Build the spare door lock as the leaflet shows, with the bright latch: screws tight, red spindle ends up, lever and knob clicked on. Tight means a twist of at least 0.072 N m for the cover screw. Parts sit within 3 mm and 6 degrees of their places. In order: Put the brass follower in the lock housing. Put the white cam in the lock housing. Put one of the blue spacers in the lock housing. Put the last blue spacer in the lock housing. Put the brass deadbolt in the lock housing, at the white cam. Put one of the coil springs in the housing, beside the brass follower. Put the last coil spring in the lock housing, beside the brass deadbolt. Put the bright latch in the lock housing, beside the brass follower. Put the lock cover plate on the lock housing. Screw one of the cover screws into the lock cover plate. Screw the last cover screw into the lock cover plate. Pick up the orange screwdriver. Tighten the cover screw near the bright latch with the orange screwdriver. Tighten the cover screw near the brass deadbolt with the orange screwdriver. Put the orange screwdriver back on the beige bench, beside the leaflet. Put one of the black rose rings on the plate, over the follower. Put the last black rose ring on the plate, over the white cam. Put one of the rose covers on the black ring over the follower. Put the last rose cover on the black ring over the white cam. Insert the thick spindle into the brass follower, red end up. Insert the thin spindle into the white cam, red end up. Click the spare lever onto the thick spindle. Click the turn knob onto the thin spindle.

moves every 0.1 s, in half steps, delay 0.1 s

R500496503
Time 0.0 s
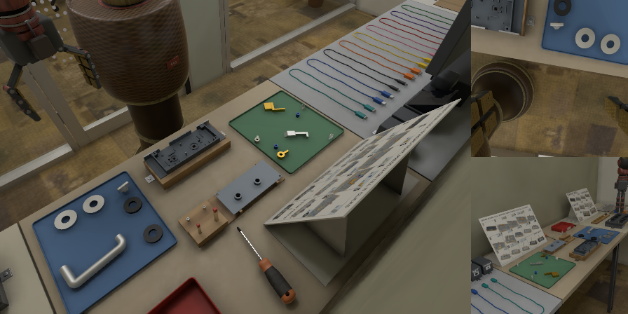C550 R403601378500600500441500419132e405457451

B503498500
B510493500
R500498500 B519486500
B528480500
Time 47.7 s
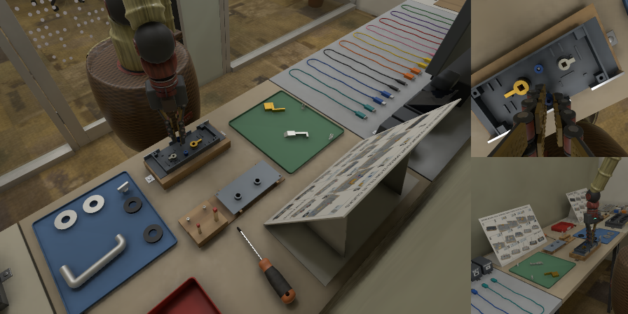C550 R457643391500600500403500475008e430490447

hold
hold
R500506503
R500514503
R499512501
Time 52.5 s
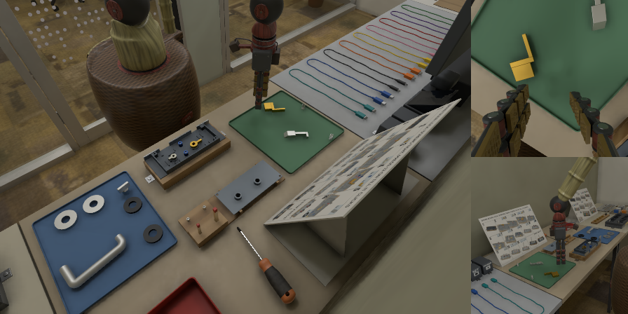C550 R522643435500600499495499400053e458494459

R551524536503470497500
R528526520501482499500
R509516508
R500504503
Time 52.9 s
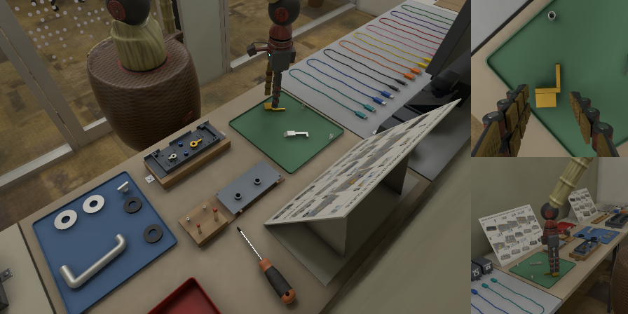C550 R529649440499600499510499401053e466498460

hold
R497498500
hold
hold
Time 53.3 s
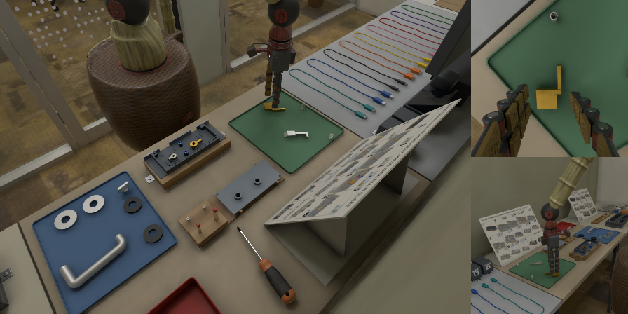C550 R529649440500600500510500400053e466498460

hold
R496496499
hold
hold
R497498500
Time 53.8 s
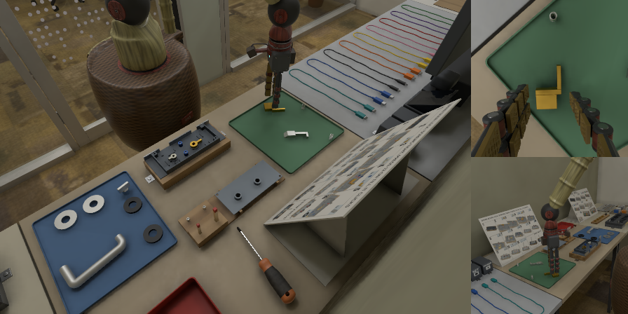C550 R529649440500600500510500400053e466498460

hold
R499506501
R501518501
R501526501
R500526500
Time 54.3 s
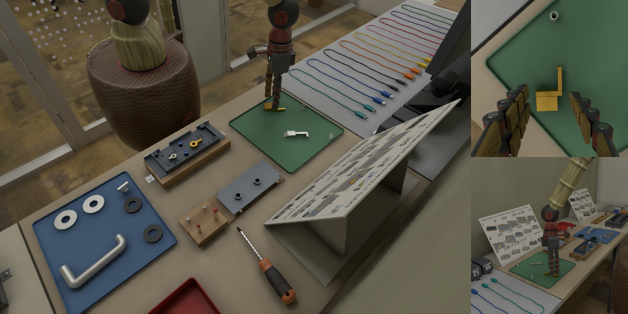C550 R530652440500600500510500400053e469500459

R497518500
hold
hold
hold
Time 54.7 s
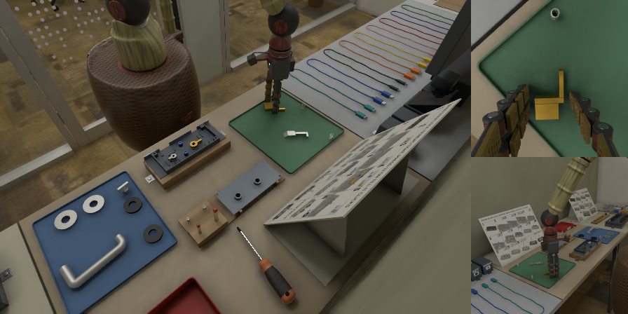C550 R530655440500600500510500400053e470501458

R499496499501500499474
hold
hold
R497498500
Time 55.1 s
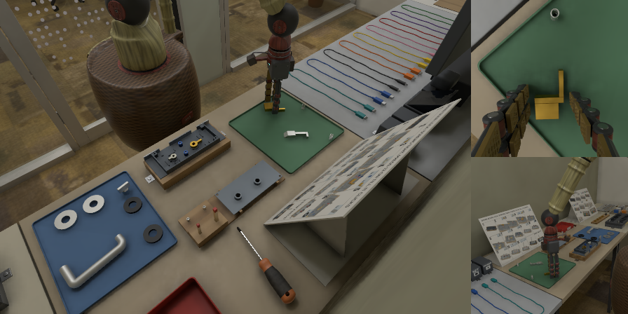C550 R530655440501600500510500400053e470501458

hold
hold
hold
hold
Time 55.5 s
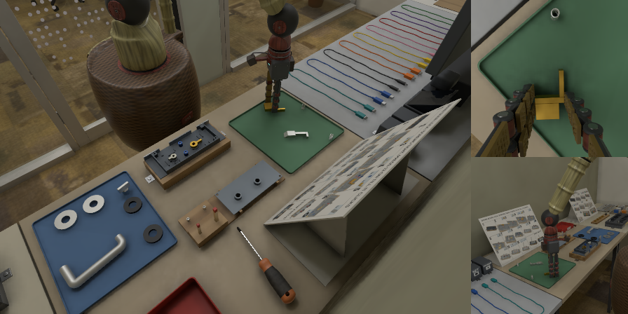C550 R530655440501600500510500400039e470501458

hold
hold
hold
hold
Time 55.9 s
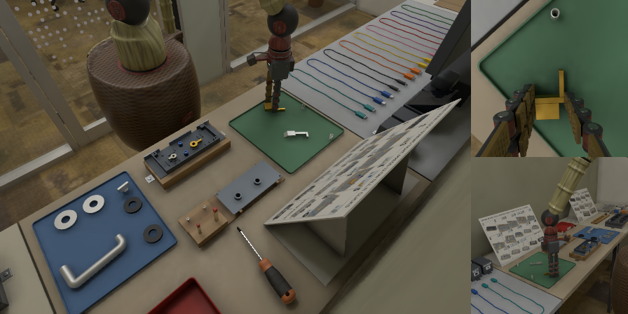C550 R530655440501600500510500400038e470501458

R494470497
R487444491500504500500
R452440467500516500500
R412458442500528500500
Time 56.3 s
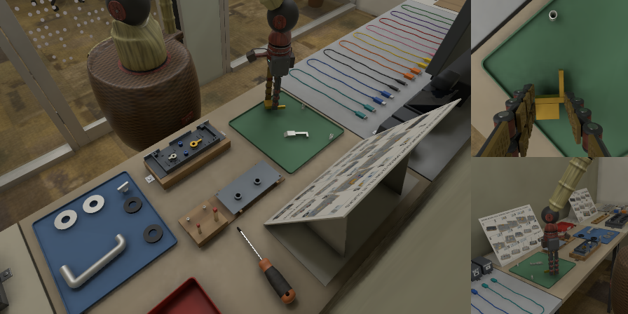C550 R526647437501600500505500400038e462496459

R393474427500534500500
R390482424499536501500
R392488426499536504500
R392488426499536504500
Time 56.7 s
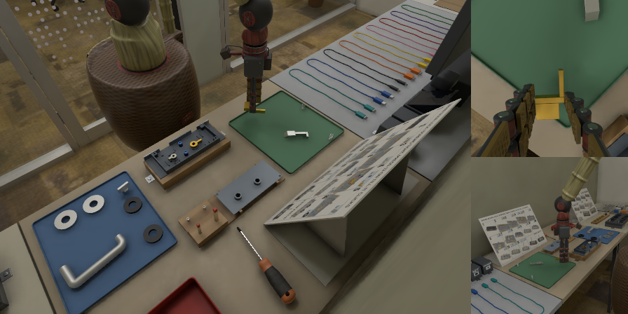C550 R506644424502600501483501401038e448491455

R392486426499538501500
R390486424499538501500
R390486424497536503500
R390486424497536503500
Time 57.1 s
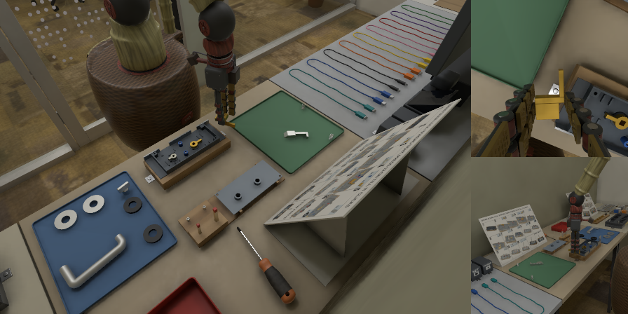C550 R484641408502600501457502410038e437489452

R392486423497536503500
R393488424499536504500
R399492429499534504500
R410500439499530504500
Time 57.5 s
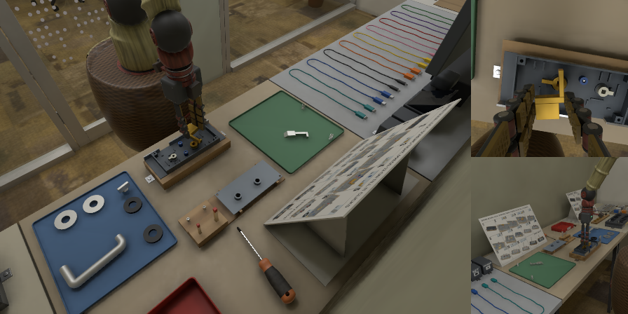C550 R459639390502600501433502426038e429489448

R434510456497522503500
R459520473497514503500
R481518488
R496508496499502501500
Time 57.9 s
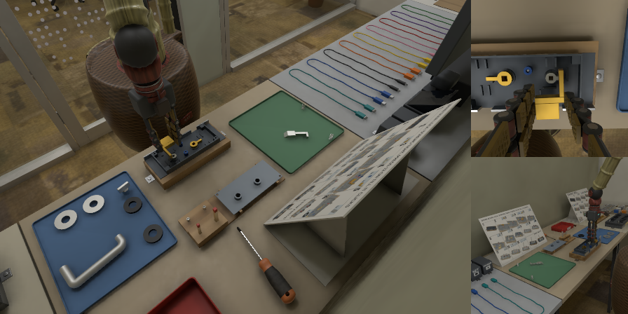C550 R449642383501600500425501434038e428490443

R501500501
R500498503
hold
hold
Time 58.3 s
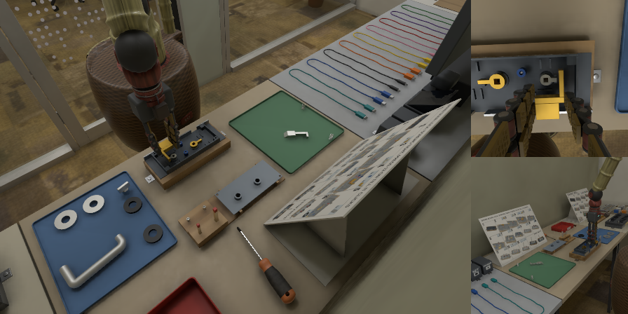C550 R449643382501600499425500434038e428491442

hold
hold
R500496503
R500496506
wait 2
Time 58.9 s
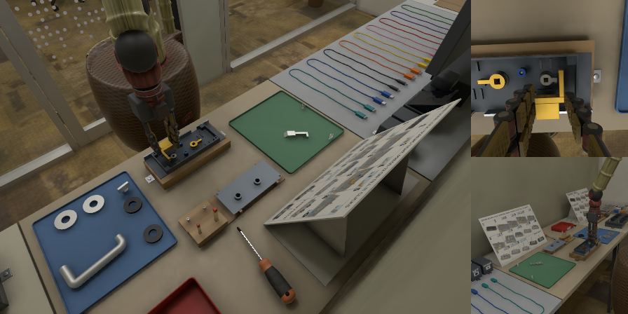C550 R449643383501600500425500434038e428491442

hold
R499496501495500506500
R500496503489500512500
R502500504491500510500
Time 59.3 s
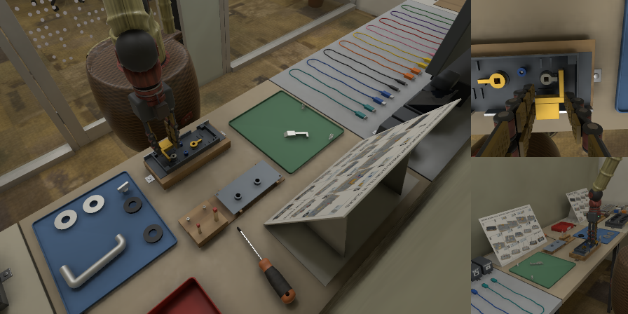C550 R449643383498600497425496434038e429490444

R502502504495500506500
hold
R499500501
R500498503
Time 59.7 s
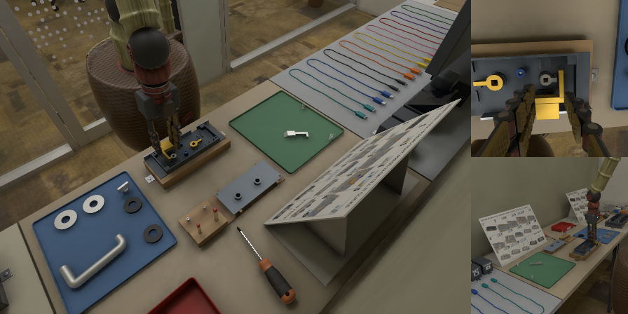C550 R450644383494600494425491434038e430491444

hold
R500498503504500496500
R497498503507500493500
R496500502
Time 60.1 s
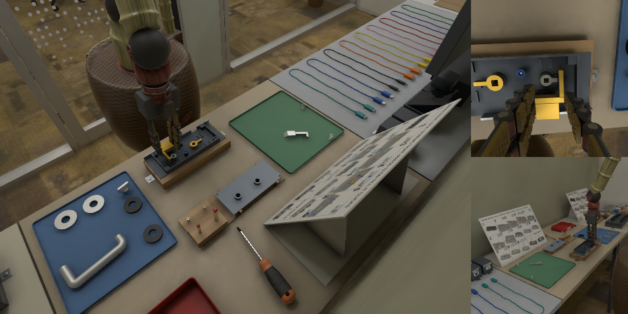C550 R450644383496600495425494434038e429491443

hold
R500502503497500503500
R500506503496500504500
R499508504
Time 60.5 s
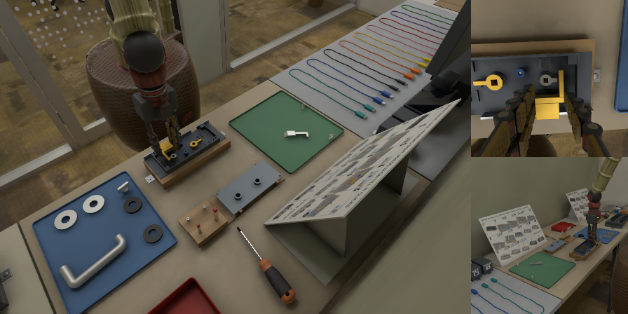C550 R450646383496600496425494434038e430491442

R499506504
hold
R500500503
R501498501
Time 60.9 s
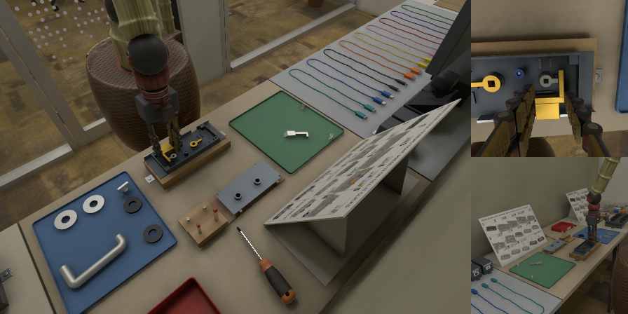C550 R449647383495600495425493434038e430492441

R503496500
R504496498
hold
R503498500501502496500
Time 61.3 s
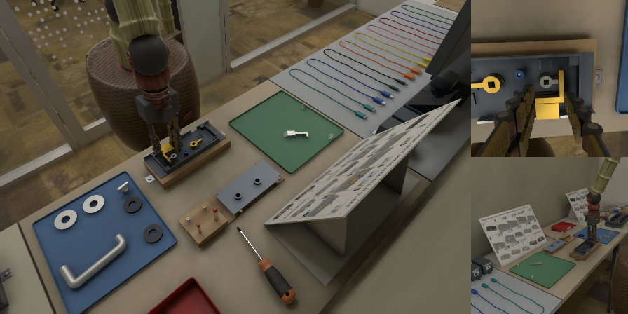C550 R450647383495600495425493434038e430492441

R500500500504502493500
R499502501505500491500
R499502501507500493500
R499500501504500496500
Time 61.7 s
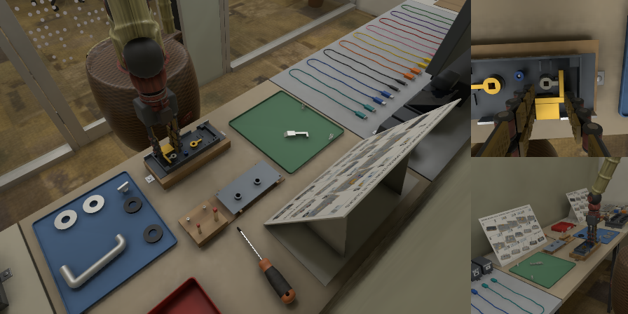C550 R450648383499600498425499434038e429493439

hold
hold
R500500503500500500510
R500500503499500499505
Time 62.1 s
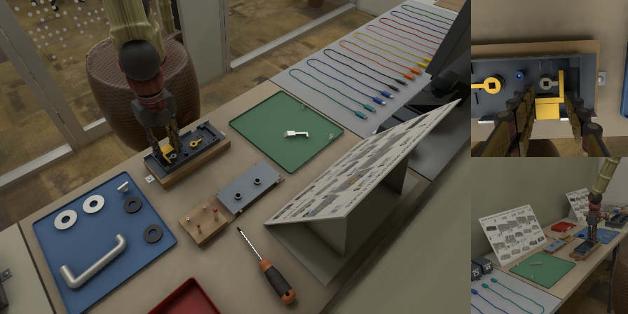C550 R450648383500600500425500434038e429493438

hold
hold
R499500501500500500500
R499498501
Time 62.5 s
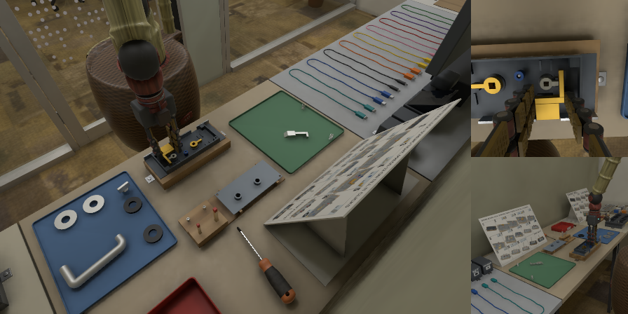C550 R450648383501600499425500434043e429493438

hold
hold
hold
R500470503
R507444504500500500479
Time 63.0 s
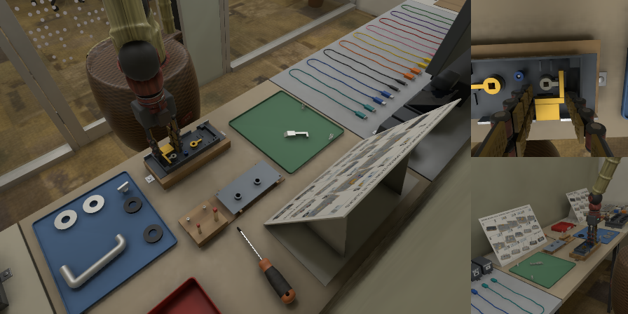C550 R450648383501600500425500434043e429492440

R549444512496502496500
R594464518490502491500
R621484524488502489500
R629496525487504488500
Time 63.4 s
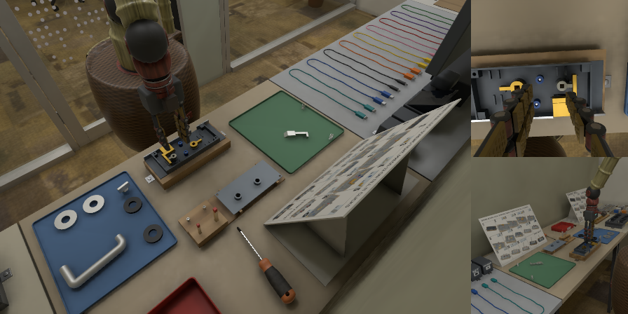C550 R463639385504600494424499435040e431489448

R627500524487504485500
R626500526487504485500
R626498526487502485500
R629500525487502485500
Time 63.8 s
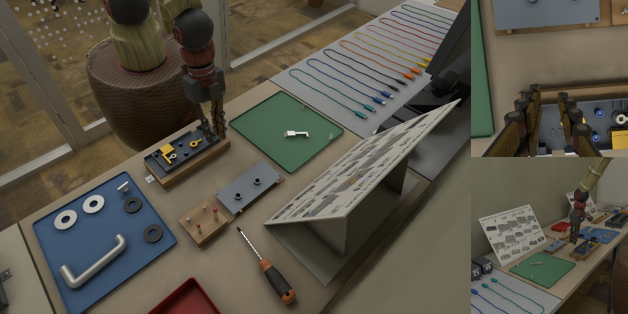C550 R493639391512598483422498438022e439490451

R627500524487502485500
R626500526487504485500e555522505
R627500524487504485500e558524504
R629500525487502485500
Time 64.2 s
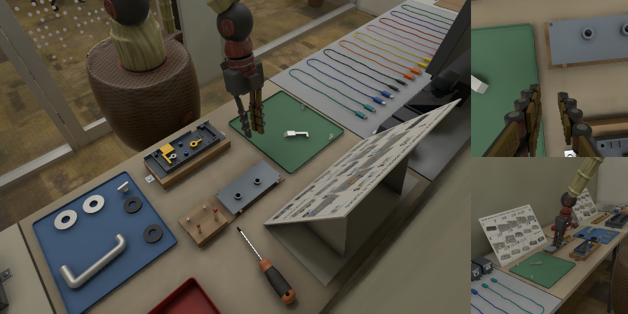C550 R517639395519595473420499440022e450494452

R629500525485502486500
R626498526485502486500
R624498524487502488500
R624500521487502488500
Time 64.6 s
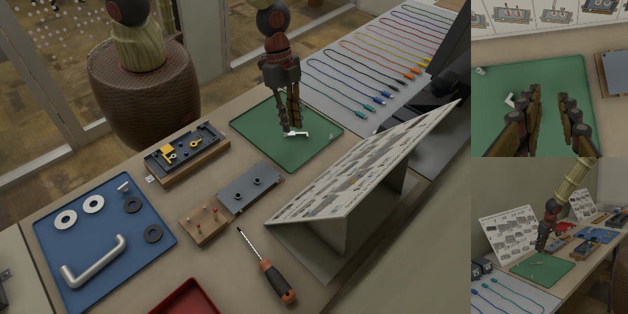C550 R544640401525590463419499441022e461504456

R617504520487504488500
R601510520487502488500
R571516514491500489500
R540522507495500493500
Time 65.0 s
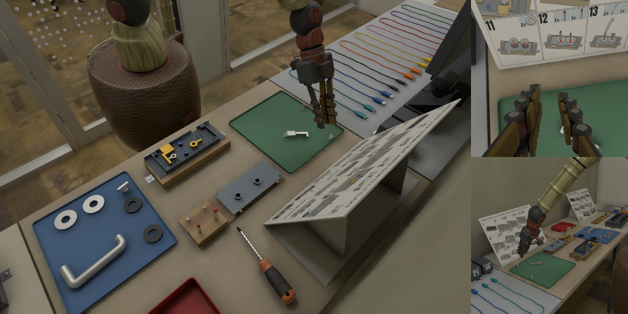C550 R567642405530584455418499443022e472515459

R516518504
R503510500
hold
hold
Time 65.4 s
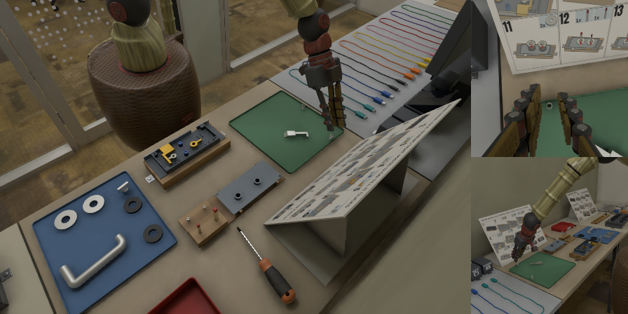C550 R571646406532583454418500443022e474518459

hold
R497498500
hold
R496498499
hold
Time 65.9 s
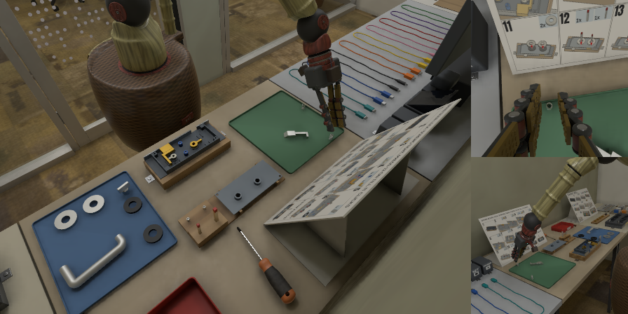C550 R571646406532583454418500443022e474518459

hold
hold
R499512499499500499495
R501528499
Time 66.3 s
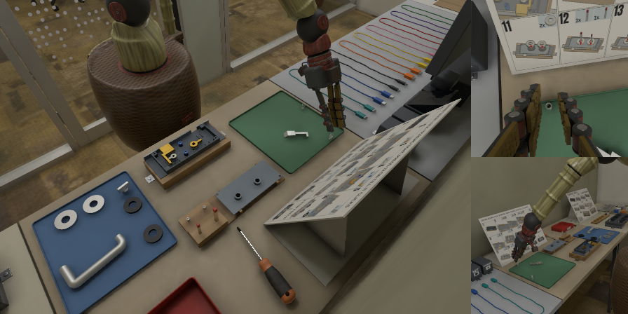C550 R571647406532583454418500443022e474519458

R500538500500500500500
R500532500
R497524500
R497512500
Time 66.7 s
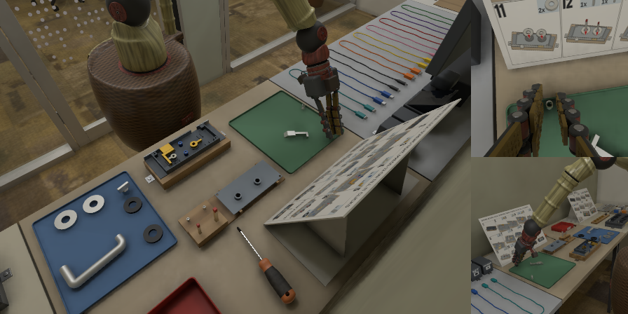C550 R572655406532583454417500444017e477524458

R497502500
hold
hold
R496498499
R496494499
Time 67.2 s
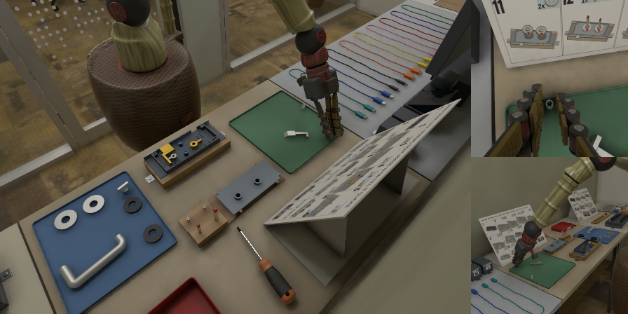C550 R572655405532582454418501443017e477524458

R497490500
R497486500
hold
hold
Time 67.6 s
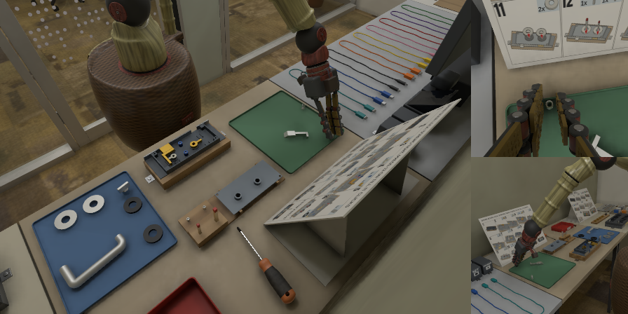C550 R572653406532583454418500443017e476523458

hold
R499496499500500500483
hold
R497496500
hold
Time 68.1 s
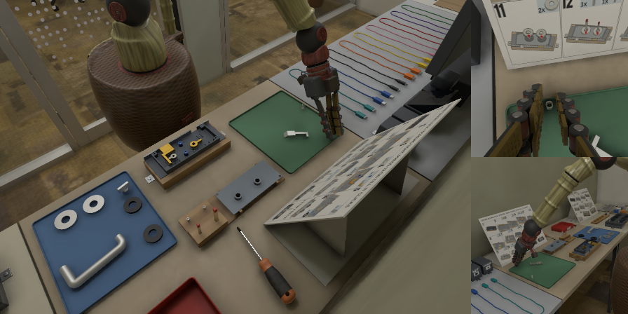C550 R572654405532583454418500443017e476523458

hold
hold
hold
hold
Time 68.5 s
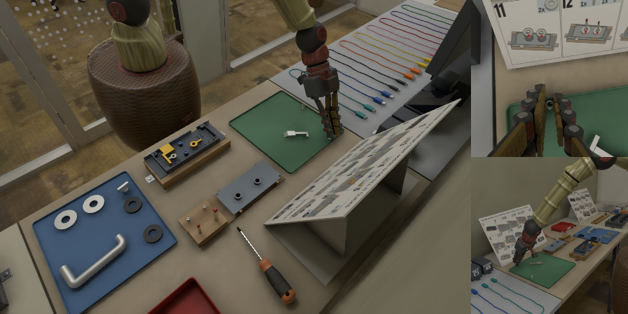C550 R572653405532583454418500443009e476523458

hold
hold
hold
hold
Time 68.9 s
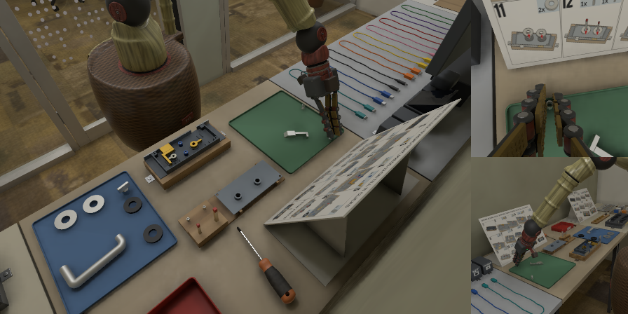C550 R572653405532583454418500443008e476523458

hold
hold
hold
R497494500
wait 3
R496472499
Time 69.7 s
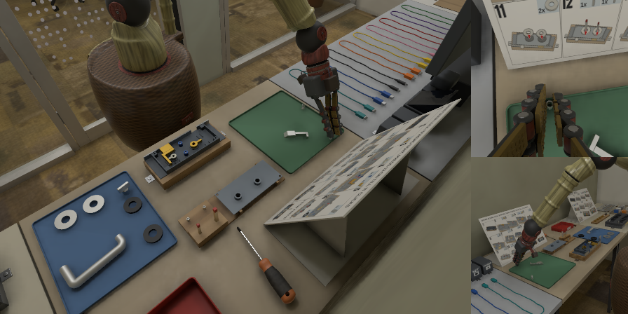C550 R572653406532583454418500443008e476523458

R487446499501500501500
R447442492507498504500
R402460486515496511500
R376476481519496512500
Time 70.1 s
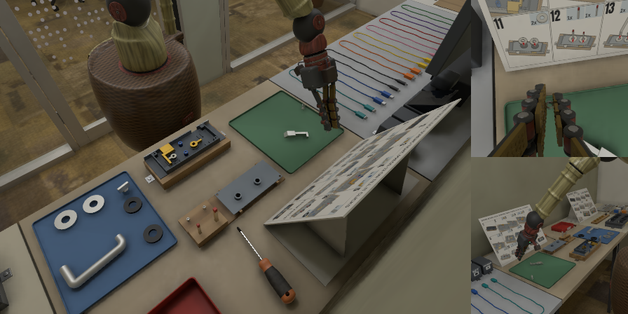C550 R558643404530587460419501441008e468512457

R373484482519496515500
R372494483519496518500
R372494483519496518500
R370492482521496516500
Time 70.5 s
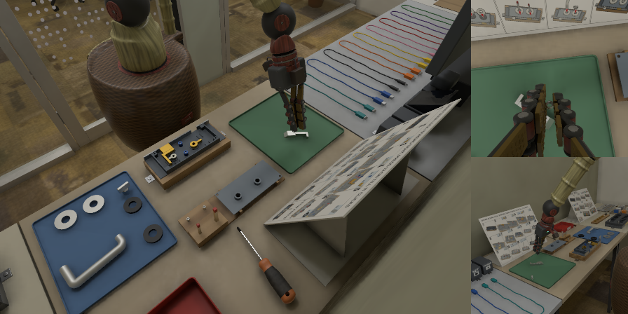C550 R535642400523593471421501439008e457499453

R369490483521496516500
R369492483519496518500
R370492482518496516500
R370492482518496516500
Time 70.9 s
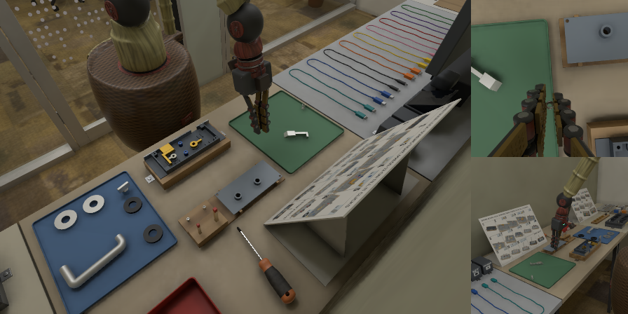C550 R508640396514598485423501436008e447492450

R372492483519496518500
R380498485516496518500
R395504488513496515500
R423514492510498512500
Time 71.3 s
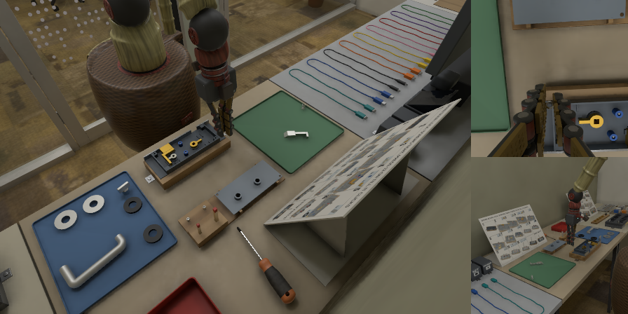C550 R482640392504600498425501434008e439490447

R453520495506498508500
R477520498
R492510500500500503500
R497502503
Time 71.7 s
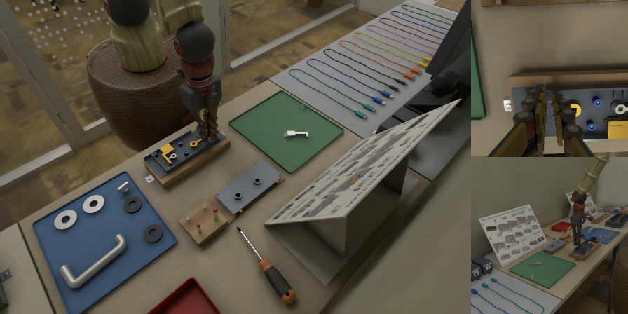C550 R478644391500600500425500434008e439492443

hold
hold
hold
hold
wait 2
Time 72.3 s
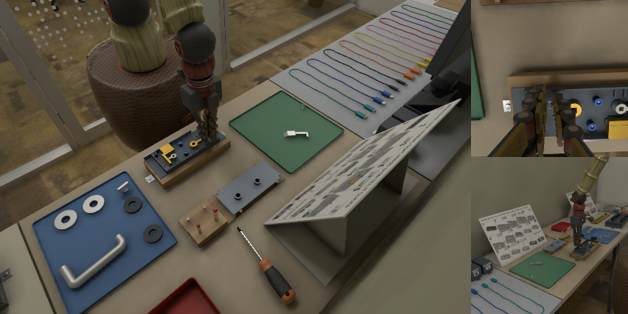C550 R478644392500600499425500434008e440492443

R500498500
hold
R499498501
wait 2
R499502501
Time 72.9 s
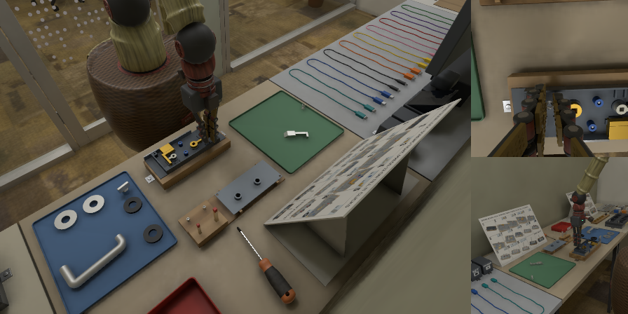C550 R478644392500600499425500434008e440492443

R499508501
R500510500
R500508500
hold
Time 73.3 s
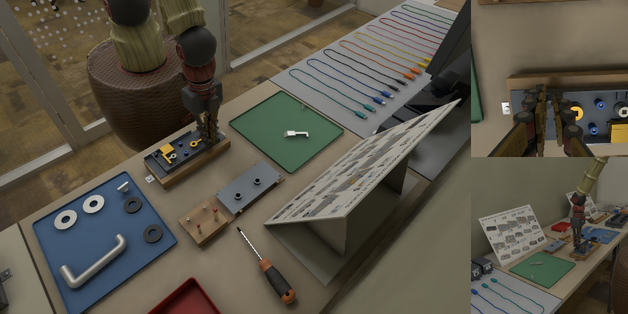C550 R478647392500600500425500434008e441493441

hold
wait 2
R497498503500500500510
R497498503500500500509
hold
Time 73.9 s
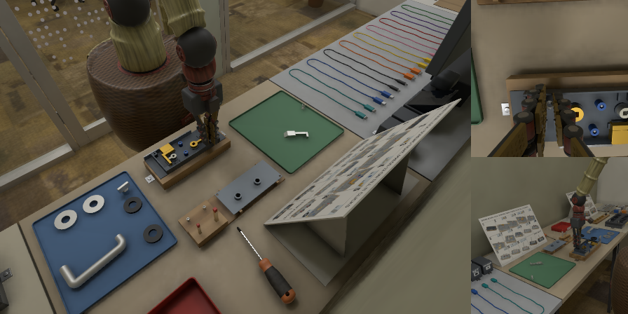C550 R478647392500600499425500434008e441493442

hold
hold
hold
hold
